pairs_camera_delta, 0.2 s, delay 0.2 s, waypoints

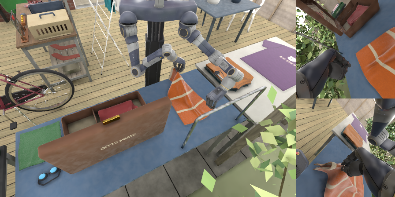R 232 -226 1235, 7 69 72, 89 -37 27, 0, tips 15 39 125, 22 53 126, 4 52 126, -13 47 122, -28 49 109. L 399 39 1034, 1 72 70, 89 -33 32, 0, tips 14 -49 116, 26 -52 126, 4 -46 124, -13 -51 122, -27 -53 110. Base. Camera 1806, 2 -61 -79

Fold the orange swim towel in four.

R: position x=+0 y=+1 z=+1 rotation rx=-0.1 ry=+0.2 rz=-0.2 thumb thumb_x=+6 thumb_y=+44 thumb_z=-26 index index_x=-3 index_y=-27 index_z=-14 middle middle_x=+1 middle_y=-15 middle_z=-8 ring ring_x=+0 ring_y=+0 ring_z=+0 little little_x=+0 little_y=+1 little_z=+0 | L: position x=+1 y=+1 z=+1 thumb thumb_x=-3 thumb_y=+6 thumb_z=+3 index index_x=+0 index_y=+0 index_z=+0 middle middle_x=+0 middle_y=-4 middle_z=+1 ring ring_x=+0 ring_y=+0 ring_z=+0 little little_x=+0 little_y=+1 little_z=+0 | base forward=+0 left=+0 turn_left=+0.0
